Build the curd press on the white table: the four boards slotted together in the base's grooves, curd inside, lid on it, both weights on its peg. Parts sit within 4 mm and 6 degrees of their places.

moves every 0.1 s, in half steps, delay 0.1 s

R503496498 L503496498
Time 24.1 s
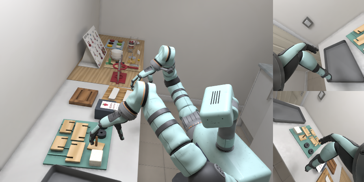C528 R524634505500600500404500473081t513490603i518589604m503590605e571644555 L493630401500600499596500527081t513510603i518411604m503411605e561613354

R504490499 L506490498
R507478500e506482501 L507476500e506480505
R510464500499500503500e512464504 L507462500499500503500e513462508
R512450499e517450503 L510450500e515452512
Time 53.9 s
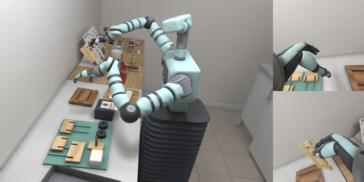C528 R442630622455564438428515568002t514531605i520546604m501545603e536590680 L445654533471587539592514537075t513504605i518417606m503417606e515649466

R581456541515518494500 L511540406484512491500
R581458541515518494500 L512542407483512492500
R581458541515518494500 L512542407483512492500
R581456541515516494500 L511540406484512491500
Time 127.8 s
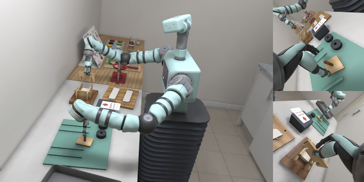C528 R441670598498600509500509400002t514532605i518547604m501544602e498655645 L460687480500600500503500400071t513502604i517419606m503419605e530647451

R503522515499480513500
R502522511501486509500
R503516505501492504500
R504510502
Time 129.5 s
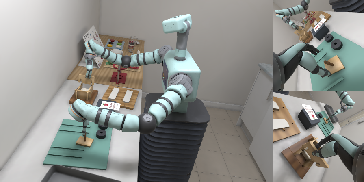C528 R440676600490599508511509401002t514532605i518547604m501544602e500659646 L460687480500600500503500400071t513502604i517419606m503419605e530647451

R499502503507500496500 L504502502t499488500i500509499m500512500
R501502502507502493500 L501504502t499487500i500510499m500512500
R502504503 L501504502t500488500i500512500m500512500
R502504503502500499500 L504504502t500489500i500513500m500512500
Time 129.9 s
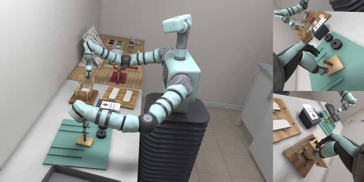C528 R440677601494599512511512401002t514532605i518547604m501544602e499657644 L460688480500600500503500400047t512490604i517430605m503431605e530648451

R504504502 L504504502t500496500i500506500m500505500
R504506502 L504504502t501494500i500504500
R504508502 L502504503t500501500m500502500
R501508502 L501504502t500497500i500504500m500504500
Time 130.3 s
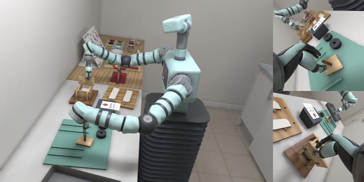C528 R440679601495599512511513401002t514532605i518547604m501544602e500658644 L460690480500600500503500400034t513484605i517438605m503437605e530649452

R501508502 L503504501t500499500i500501500m500501500
R504508502 L504504502t501487498i500507499m500503499
R504508502 L502504503t500498500i501501500m500502500
R504506502 L501504502t500495499i500503500
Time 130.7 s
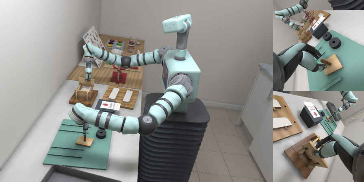C528 R440682601495599512511513401002t514532605i518547604m501544602e500660644 L460691480500600500503500400023t513477604i517442605m503441605e530650452

R503506501 L503504501t501489497i500508498m500506499
R501508502 L503504501t500502500i500500501m500500501
R502508503 L501504502i500498501m500499500
R504508502 L502504503t499508502
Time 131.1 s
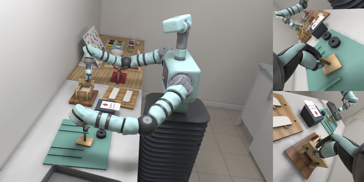C528 R440684601495599512511513401002t514532605i518547604m501544602e501661644 L460693480500600500503500400020t513476603i518444605m503443605e530651452

R503508501 L504504502
R503508501 L504504502
R504508502 L501504502
R504508502 L501504502
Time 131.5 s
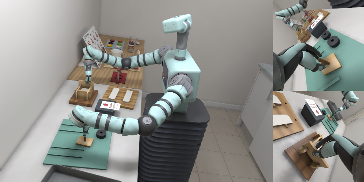C528 R440687601495599512511513401002t514532605i518547604m501544602e501662644 L460695480500600500503500400026t513480605i518442606m503441605e530652452

R501506502 L504504502
R502508503 L504504502
R504508502 L501504502
R504508502 L501504502
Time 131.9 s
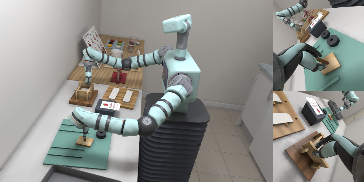C528 R440689601495599512511513401002t514532605i518547604m501544602e502663643 L460697480500600500503500400026t513480605i518442606m503441605e530652453

R501508502 L504504502
R501508502 L504502502
R504506502
R504506502
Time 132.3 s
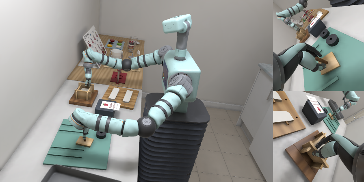C528 R440692601495599512511513401002t514532605i518547604m501544602e502664643 L460698480500600500503500400026t513480605i518442606m503441605e530653453

R503508501
R503506501
R504502502
R502500503
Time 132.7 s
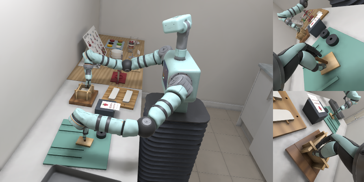C528 R440693601494599512511513401002t514532605i518547604m501544602e503665643 L460698480500600500503500400026t513480605i518442606m503441605e530653453

hold
hold
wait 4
Lt499498501i501502501m500502501
Lt500496500i501503500m500503500
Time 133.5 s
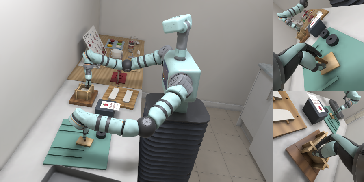C528 R440693601494599512511513401002t514532605i518547604m501544602e503665643 L460698480500600500503500400026t513480605i518442606m503442605e530653453

Lt500496500
Lt500494500i500505499m500504499
Lt500494499m500504499
Lt501494499i500504499
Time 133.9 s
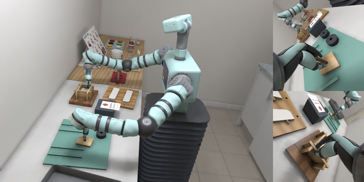C528 R440693601494599512511513401002t514532605i518547604m501544602e503665643 L460698480500600500503500400016t512475605i518447605m503446605e530653453

Lt501494499i500504499m500503499
Lm500503499
Lt501496500i500503500m500503500
Lt501496500i500503500m500503500
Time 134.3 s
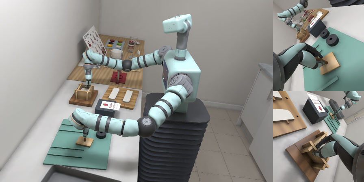C528 R440693601494599512511513401002t514532605i518547604m501544602e503665643 L460698480500600500503500400007t513469604i518450605m503449604e530653453

Lt500495499m500503499
Lt500494499i499505499m500504499
Lt499493498
Lt499493498
